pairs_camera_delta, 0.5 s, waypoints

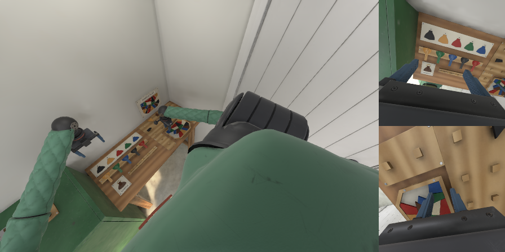R -190 17 1106, 0 61 79, -74 -54 41, 41. L -563 127 739, 0 61 80, 57 -65 50, 110. Base. Camera 930, 0 -60 -80

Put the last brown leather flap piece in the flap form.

R: position x=-74 y=-87 z=+63 rotation rx=+0.3 ry=+25.3 rz=+33.3 | L: position x=-1 y=+0 z=+1 | base forward=+0 left=+0 turn_left=+0.0
